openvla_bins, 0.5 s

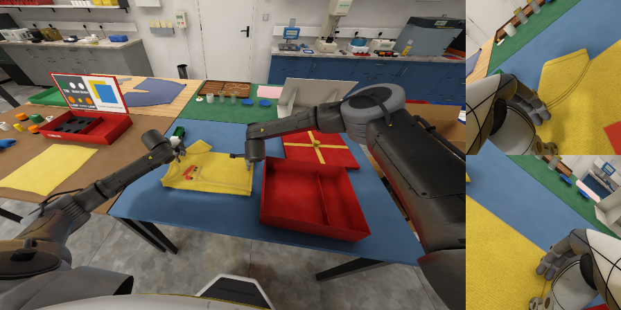R 82 49 801, 0 69 72, 14 -71 69, 33, tips 15 26 134, 25 75 135, 7 75 135, -11 76 131. L -280 11 837, 0 69 72, -15 71 -69, 33, tips 14 -26 134, 25 -75 136, 7 -75 135, -11 -76 132. Base. Head 9 46. Camera 627, 0 -70 -72

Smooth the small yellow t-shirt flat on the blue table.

128 129 127 128 128 128 57 129 133 129 128 124 128 128 123 128 128 125 128 128 129 127 128 128 128 62 129 124 128 128 133 128 127 132 127 128 133 128 128 128 128 128 128
